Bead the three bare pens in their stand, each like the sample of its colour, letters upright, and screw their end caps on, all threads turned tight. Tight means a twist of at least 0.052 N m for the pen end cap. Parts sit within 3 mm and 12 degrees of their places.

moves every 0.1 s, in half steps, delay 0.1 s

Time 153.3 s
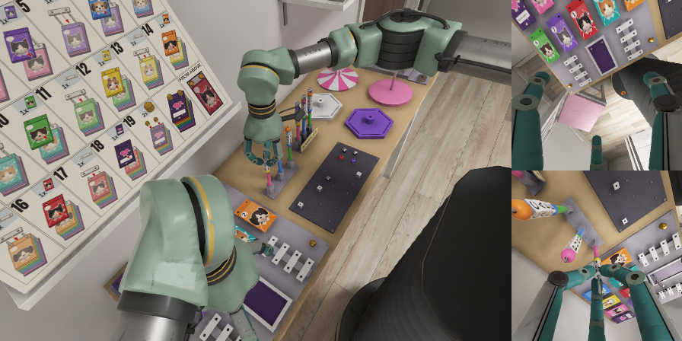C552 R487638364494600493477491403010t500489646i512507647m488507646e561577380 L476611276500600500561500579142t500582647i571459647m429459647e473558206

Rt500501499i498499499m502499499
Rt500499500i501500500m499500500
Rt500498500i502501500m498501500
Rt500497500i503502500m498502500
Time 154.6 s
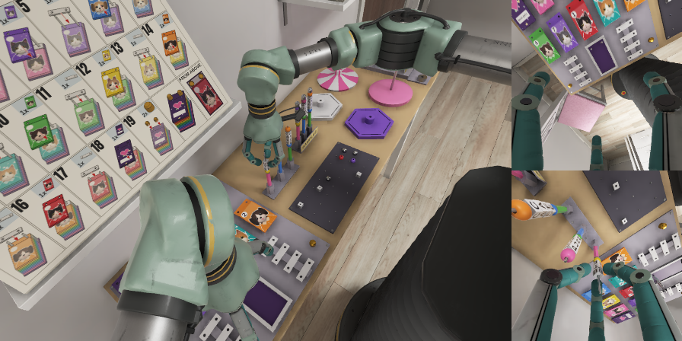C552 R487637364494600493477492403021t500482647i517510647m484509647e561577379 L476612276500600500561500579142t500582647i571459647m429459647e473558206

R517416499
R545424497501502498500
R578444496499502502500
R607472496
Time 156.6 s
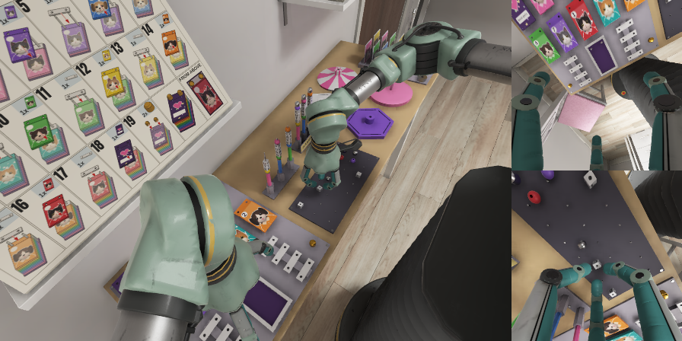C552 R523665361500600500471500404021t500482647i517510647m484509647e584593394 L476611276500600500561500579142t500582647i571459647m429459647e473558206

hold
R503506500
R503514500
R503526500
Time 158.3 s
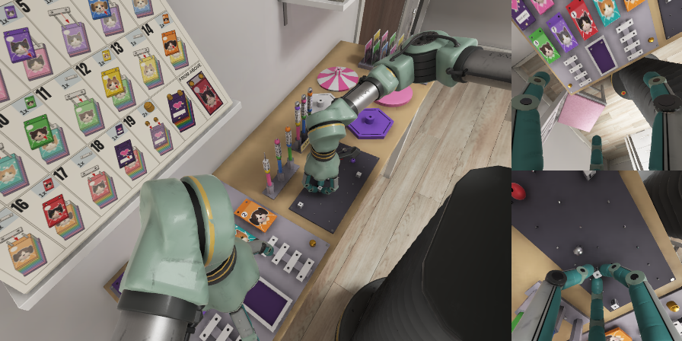C552 R523671361500600500472500404012t500486647i512507647m488508648e584598393 L476611276500600500561500579142t500582647i571459647m429459647e473558206

Rt500505498i495498497m506496496
Rt500508497i495498496m509495495
R502496501t500506498m506496497
R502478501i497497498
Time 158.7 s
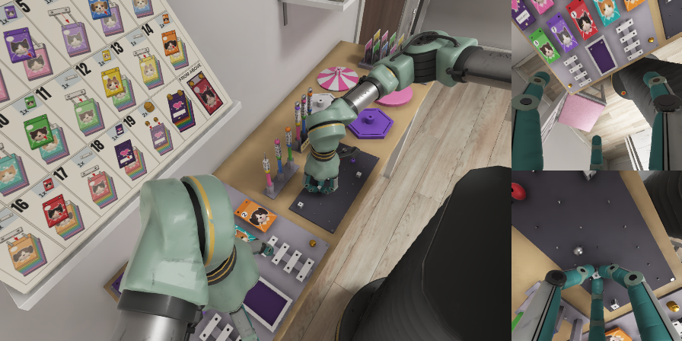C552 R523671361500600500472500404009t500487647i509506646m489508647e584598393 L476611276500600500561500579142t500582647i571459647m429459647e473558206

R500454500
R489422501499496502500
R479396500496494502500
R460378503496492502500
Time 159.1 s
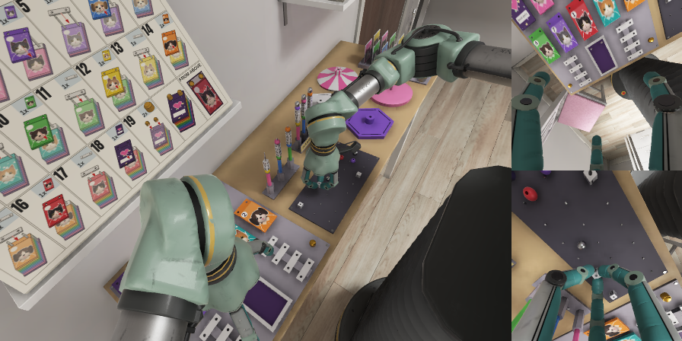C552 R523666361500600500472500404009t500487647i510505646m488508647e584595394 L476611276500600500561500579142t500582647i571459647m429459647e473558206

R448372502496490502500
R434372503497490503500
R424376502496490505500
R415382503496490505500
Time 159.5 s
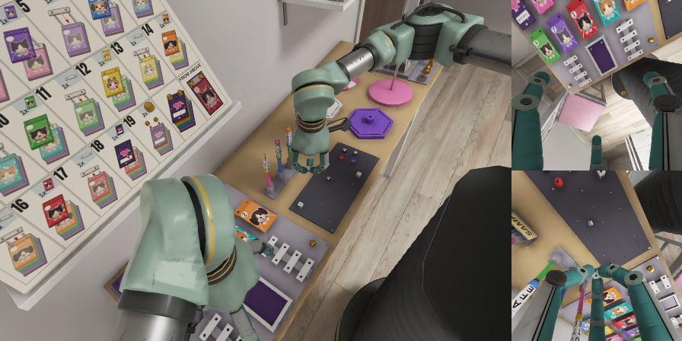C552 R514645362498600498477498403009t500487647i510505646m488508647e580583393 L476611276500600500561500579142t500582647i571459647m429459647e473558206

R407388503496490505500
R404402503496490505500
R404416503496492505500
R415440503496492505500
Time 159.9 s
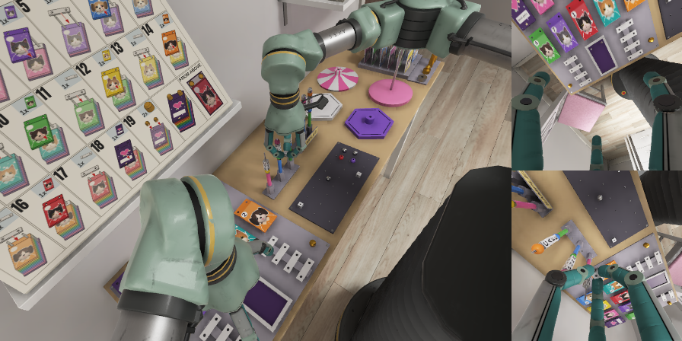C552 R499629362497600495482495402009t500487647i510505646m488508647e570572387 L476611276500600500561500579142t500582647i571459647m429459647e473558206

R429460505497492503500
R455478503499494504500
R477488501500496503500
hold
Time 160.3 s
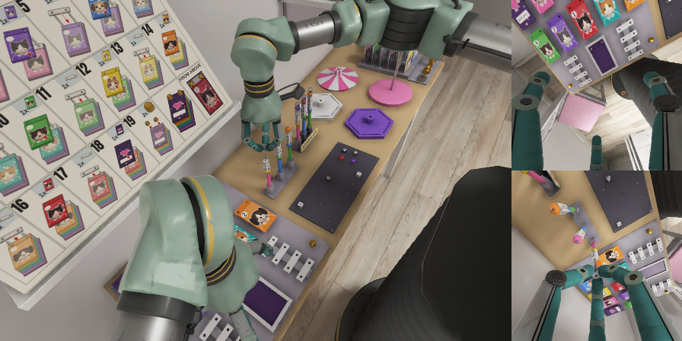C552 R488623363495600494486493401009t500487647i510505646m488508647e561567379 L476612276500600500561500579142t500582647i571459647m429459647e473558206

hold
hold
hold
R506510500504496498500
R506522500505494497500
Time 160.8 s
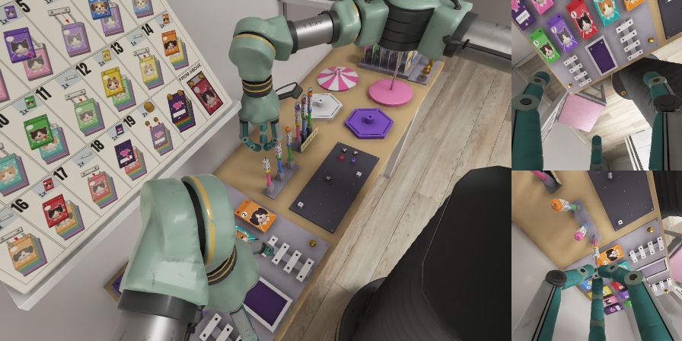C552 R487623363495600494487493401009t500487647i510505646m488508647e560566378 L476611276500600500561500579142t500582647i571459647m429459647e473558206

R506530500505494497500
R506530500503496497500
R504536501
R504544501
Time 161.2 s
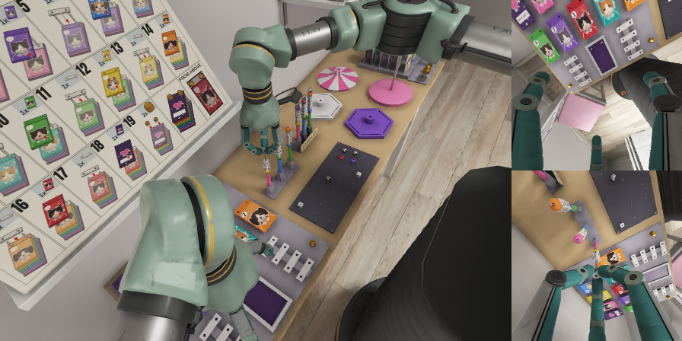C552 R488627363497600496489496401009t500487647i510505646m488508647e560568378 L476612276500600500561500579142t500582647i571459647m429459647e473558206

R504542501499500502500
R504532501497500503500
R503516500i496499498m505494497
R504508498497500503500
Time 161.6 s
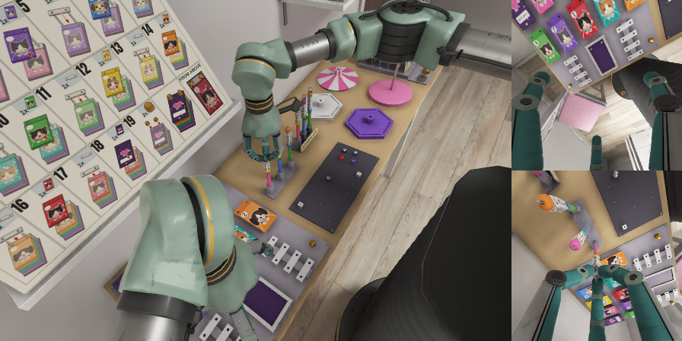C552 R488633363497600496490495401009t500487647i510505646m488508647e560572378 L476612276500600500561500579142t500582647i571459647m429459647e473558206

hold
hold
hold
hold
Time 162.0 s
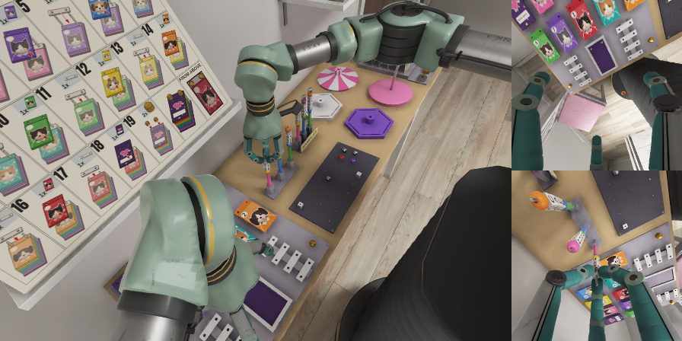C552 R488634363495600495490494401009t500487647i509506646m488508647e560573379 L476611276500600500561500579142t500582647i571459647m429459647e473558206

Rt501505498i497498499
hold
Rt500503499i498498499m503497498
Rt500501500i500500499m501499500
Rt500499500i501501500m499501500
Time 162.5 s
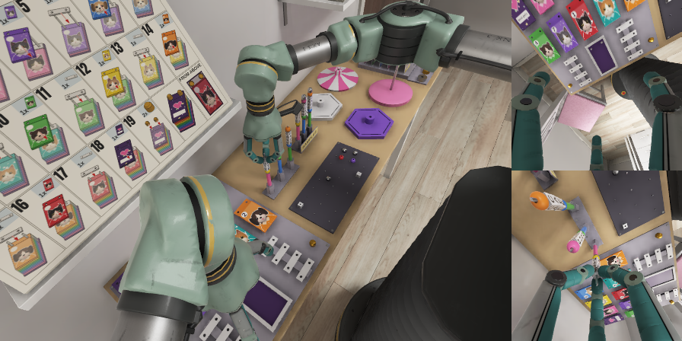C552 R488634363495600495490494401009t500487647i509506646m488508647e560574379 L476611276500600500561500579142t500582647i571459647m429459647e473558206

Rt500497500i502502500m498501500
Rt500496500i503502500m497501500
Rt500496500i504502500m496502500
Ri504502500m498501500
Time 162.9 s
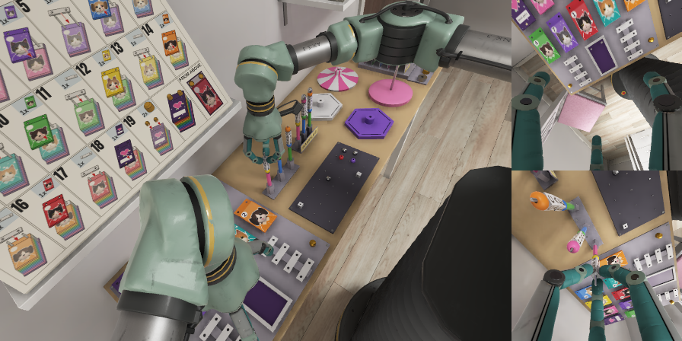C552 R488634363496600495490494401014t500484647i511507646m486509647e560574379 L476612276500600500561500579142t500582647i571459647m429459647e473558206

R504496501
Ri502501501
Ri502500501
R503490500
R503470500503500497500i501500500
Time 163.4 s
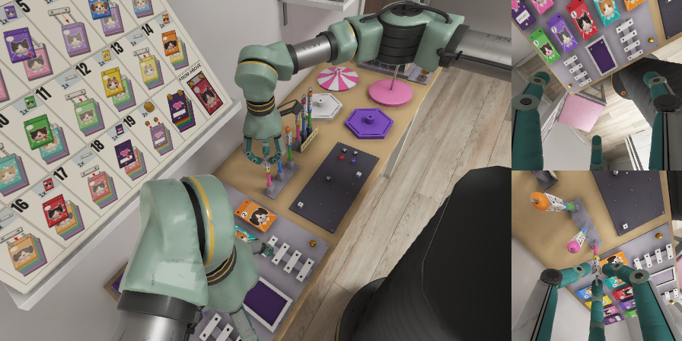C552 R488634363495600495490494401021t500482647i515509647m484510647e560574379 L476611276500600500561500579142t500582647i571459647m429459647e473558206

R506448500
R513426503499498502500
R532420509495496506500
R564432521493494508500
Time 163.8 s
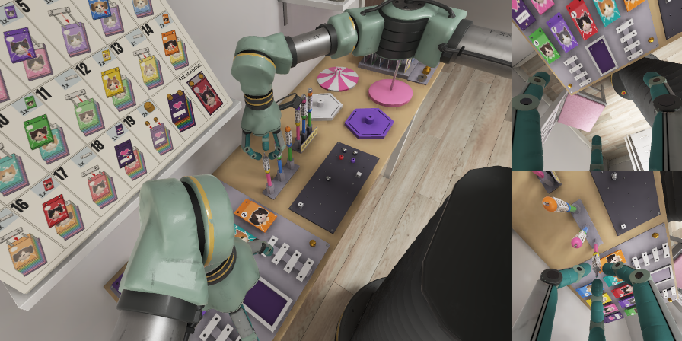C552 R488629363496600496490495401021t500482647i516509647m484510647e560569378 L476612276500600500561500579142t500582647i571459647m429459647e473558206

R594452532495494506500
R619470541499492502500
R632480544501492498500
R639484545503492497500
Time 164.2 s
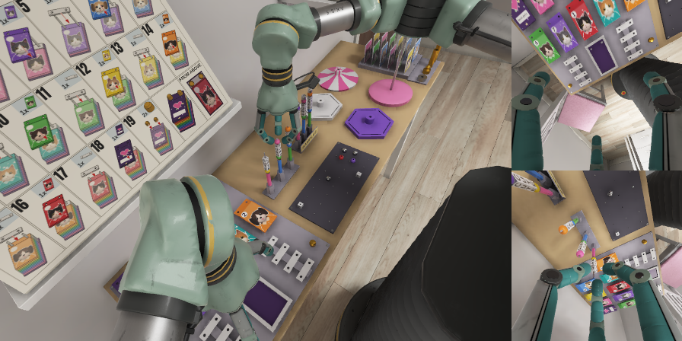C552 R499620367493599493493492401021t500482647i516509647m484510647e572565388 L476611276500600500561500579142t500582647i571459647m429459647e473558206

R642488545503492497500
R642492545503492497500
R642496545503492497500
R640506546503492497500
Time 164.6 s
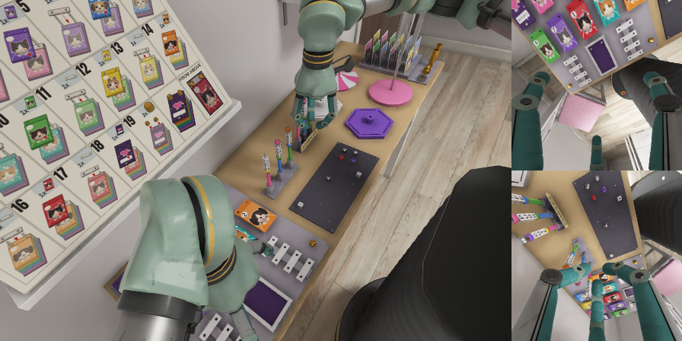C552 R521618374494600494498494400021t500482647i516509647m484510647e591564399 L476611276500600500561500579142t500582647i571459647m429459647e473558206

R635522544503492497500
R622550540504492495500
R603578532504492495500
R575606524504492495500
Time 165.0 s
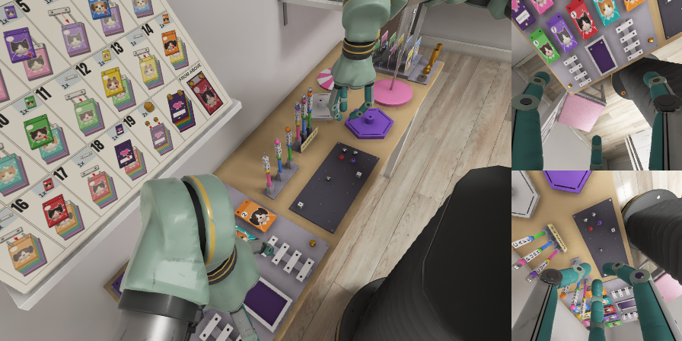C552 R541621381496600496502496400021t500482647i516509647m484510647e611565405 L477611276500600500561500579142t500582647i571459647m429459647e473558206

R549626514503492497500
R529636507503492497500
R516640503503492497500
R508636499504492498500
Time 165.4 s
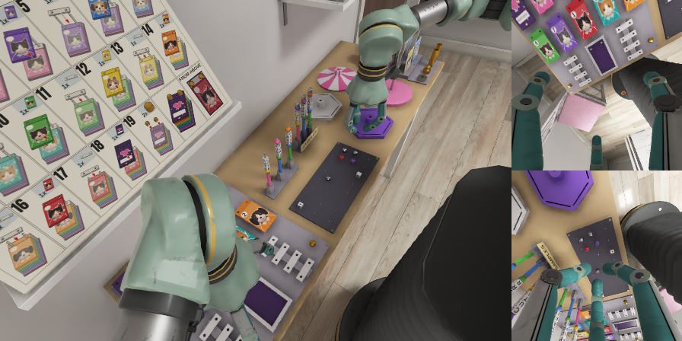C552 R551639384498600497506497400021t500482647i516509647m484510647e620575406 L477611276500600500561500579142t500582647i571459647m429459647e473558206

R504624498504492498500
R503602497504492498500
R503574497504492498500
R503542497
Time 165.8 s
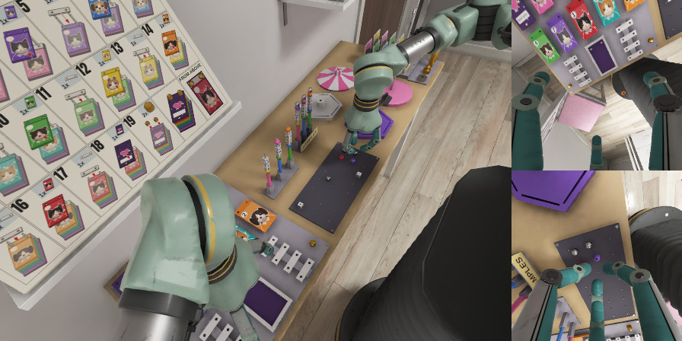C552 R552659384500600499510499401021t500482647i516509647m484510647e618585405 L477611276500600500561500579142t500582647i571459647m429459647e473558206

hold
R501504498
hold
hold
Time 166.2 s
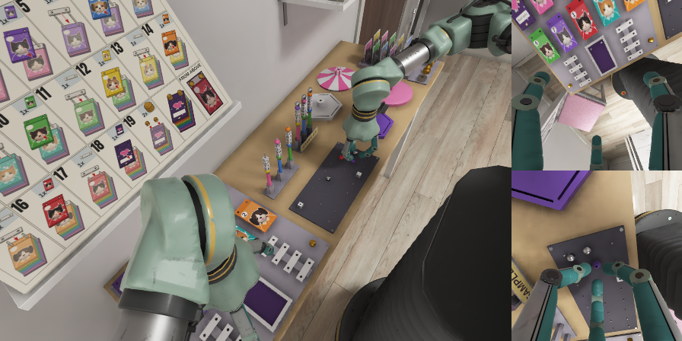C552 R552665384500600500513500401021t500482647i516509647m484510647e617588405 L477611276500600500561500579142t500582647i571459647m429459647e473558206

hold
hold
hold
hold
R498496499
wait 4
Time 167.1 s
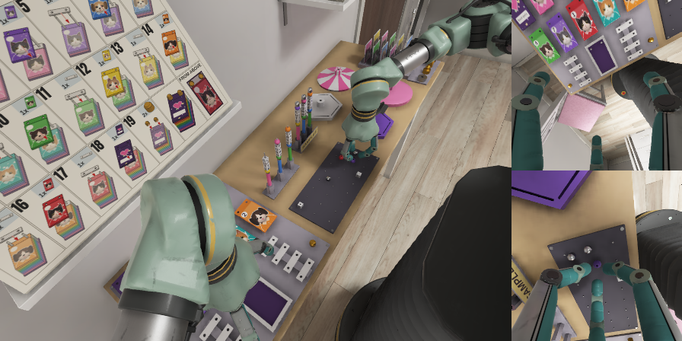C552 R552665384500600500513500401021t500482647i516509647m484510647e617588405 L476611276500600500561500579142t500582647i571459647m429459647e473558206

R503510500
R504522498
R504534498
R501536498
R501530498
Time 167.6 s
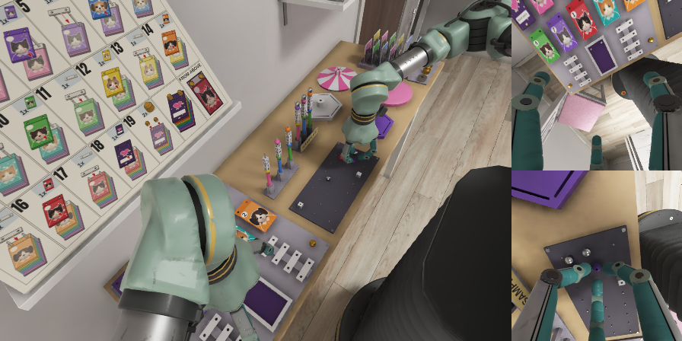C552 R552668384500600500513500401021t500482647i516509647m484510647e617590405 L477611276500600500561500579142t500582647i571459647m429459647e473558206

R501522498
R501512498
hold
hold
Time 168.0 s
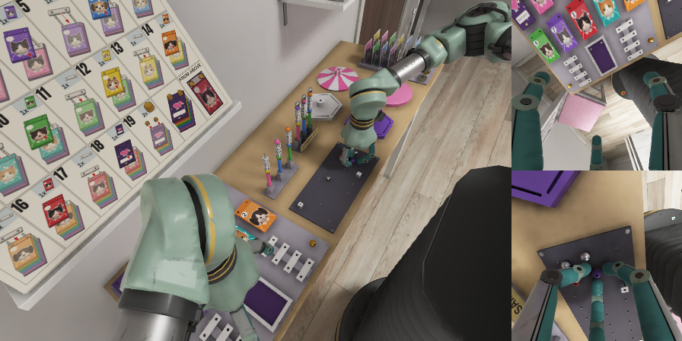C552 R552672384500600500513500401021t500482647i516509647m484510647e616592404 L476611276500600500561500579142t500582647i571459647m429459647e473558206

Rm499499500
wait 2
Rt500506500i495498500m504497500
hold
Rt500506500i495497500m505497500
Rt500506500i495497500m505497500
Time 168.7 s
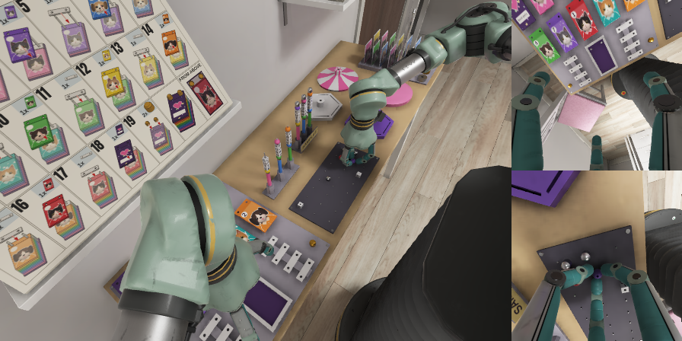C552 R552672384500600500513500401013t500486647i513508647m487507647e616592404 L476611276500600500561500579142t500582647i571459647m429459647e473558206

Rt500503498i497498498m504498498
Rt500504497i495497496m506497496
R501490498
R501468498i495497497m505497497
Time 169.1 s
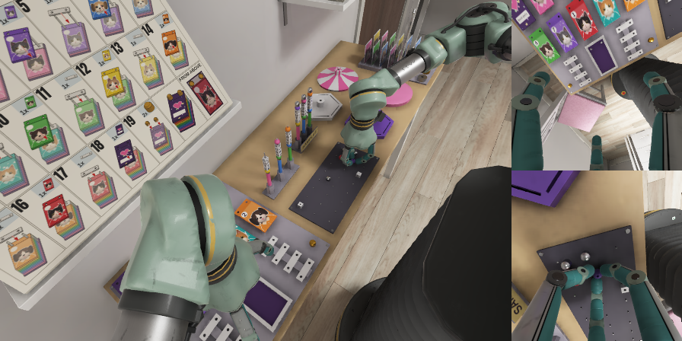C552 R552672384500600500513500401011t500487647i512507646m488507647e616592404 L476611276500600500561500579142t500582647i571459647m429459647e473558206

R490438494499502502500
R472410489499504502500
R449392482497504503500
R429388475499504502500
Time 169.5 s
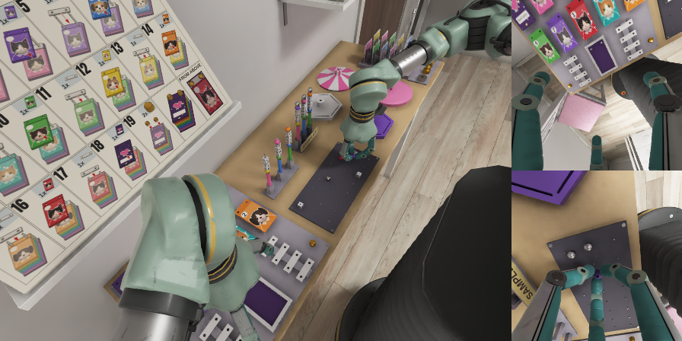C552 R550663383499600500512500401011t500487646i512507646m488507646e616589405 L477611276500600500561500579142t500582647i571459647m429459647e473558206

R413390469496504502500
R401396464496504502500
R394402463496504502500
R390408459499504502500
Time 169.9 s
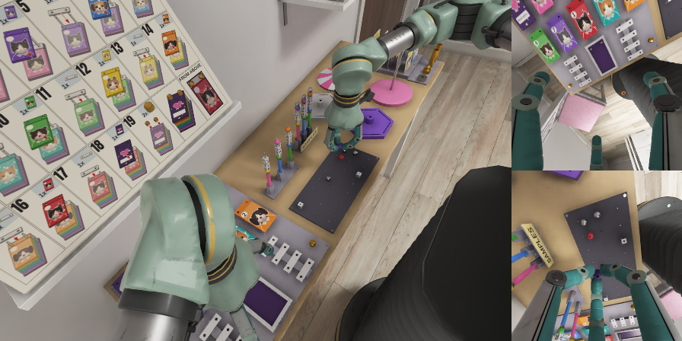C552 R536647379498600498509498400011t500487646i512507646m488507646e605581404 L476611276500600500561500579142t500582647i571459647m429459647e473558206

R385414458499504502500
R382418455497506503500
R380426455
R377432455497506503500
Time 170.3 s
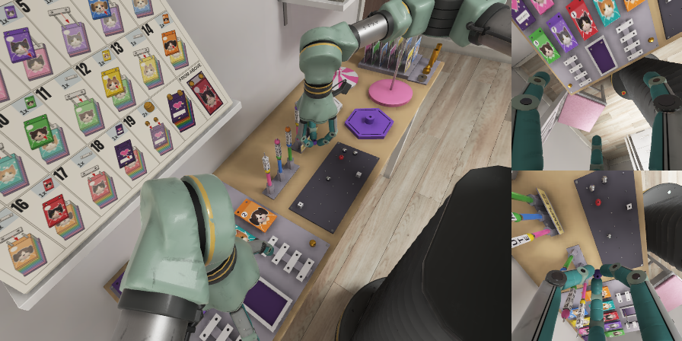C552 R518634373498600497507497400011t500487646i512507646m488507646e588574398 L476611276500600500561500579142t500582647i571459647m429459647e473558206

R377442455497504503500
R378450457497504503500
R391464460497504503500
R409476468497504503500
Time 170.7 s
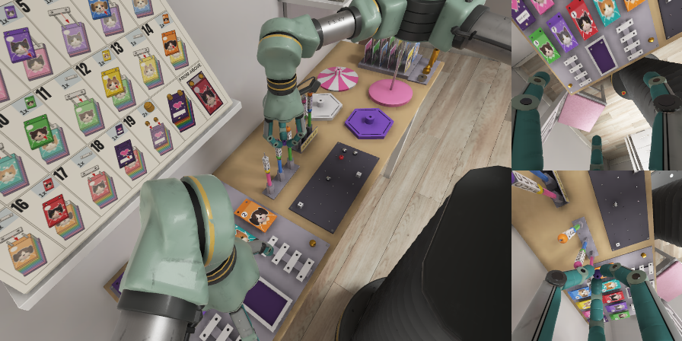C552 R498625366497600495505495400011t500487646i512507646m488507646e571568388 L476612276500600500561500579142t500582647i571459647m429459647e473558206

R438486477499504504500
hold
R488496495
hold
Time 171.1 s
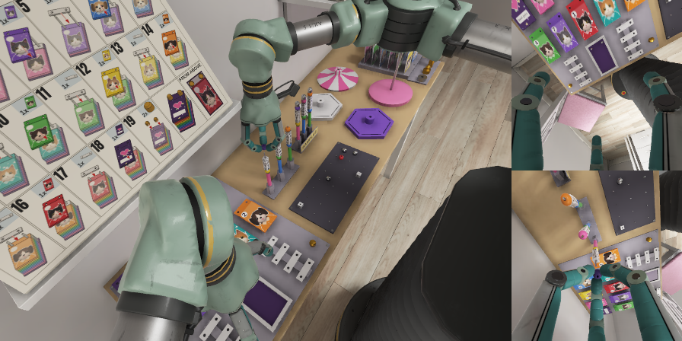C552 R487623363495600494503495400011t500487646i512507646m488507646e560567378 L476612276500600500561500579142t500582647i571459647m429459647e473558206

hold
hold
hold
hold
hold
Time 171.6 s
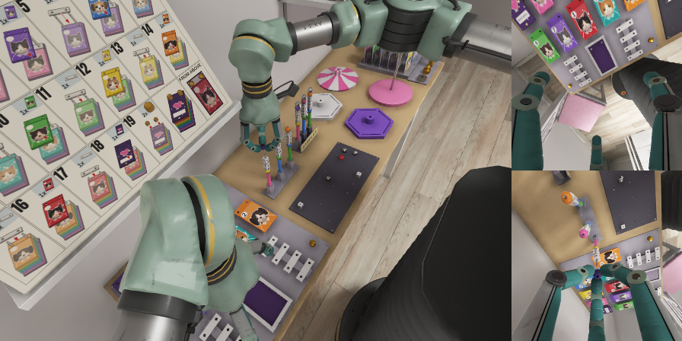C552 R487623363495600494503495400011t500487646i512507646m488507646e560567378 L476611276500600500561500579142t500582647i571459647m429459647e473558206

hold
R506498502
hold
hold
Ri495498499m505498498
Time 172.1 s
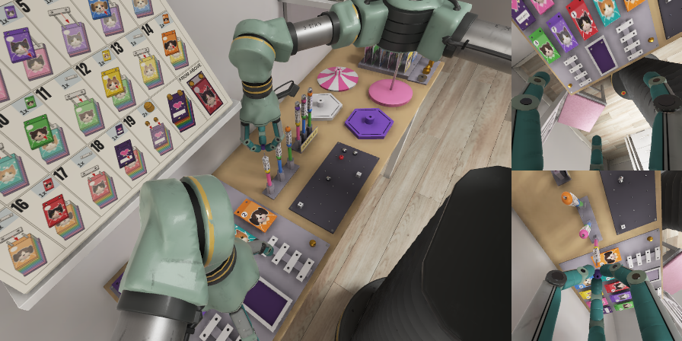C552 R487623363495600494503495400011t500487646i512507646m488507646e560567378 L476611276500600500561500579142t500582647i571459647m429459647e473558206

hold
hold
R504508501503500497500
R504520501504500495500
